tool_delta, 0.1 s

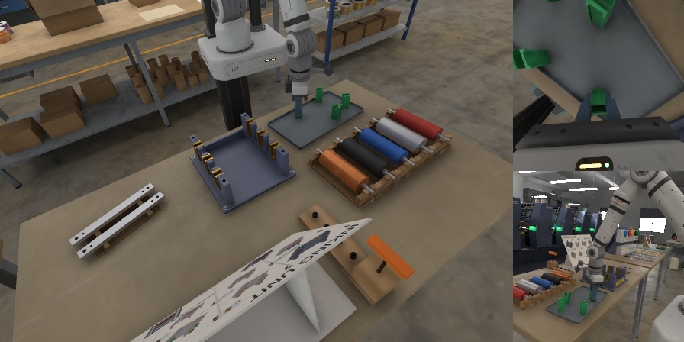R 95 522 757, -1 100 0, -7 0 -100, 22. Base. Camera 552, -7 73 68, 100 9 0

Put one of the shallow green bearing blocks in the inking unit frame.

R500500490500500500478
